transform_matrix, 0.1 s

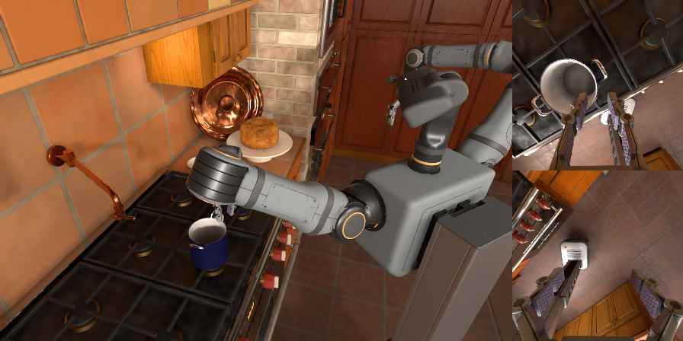R 402 -337 403, 0 0 -100, 0 -100 0, 106. L 434 354 209, 16 5 -99, 24 -97 -1, 36. Camera -344 629 900, 75 -38 -54, -45 -89 0
right matrix: 1.000 -0.001 0.001 0.402 -0.001 -1.000 0.001 -0.337 0.001 -0.001 -1.000 0.403; gripper: 0.106
left matrix: 0.957 0.243 0.156 0.434 0.239 -0.970 0.046 0.354 0.162 -0.007 -0.987 0.209; gripper: 0.036

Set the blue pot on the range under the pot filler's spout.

right matrix: 1.000 -0.001 0.003 0.402 -0.001 -1.000 0.001 -0.337 0.003 -0.001 -1.000 0.403
left matrix: 0.958 0.243 0.155 0.437 0.239 -0.970 0.045 0.354 0.162 -0.006 -0.987 0.198
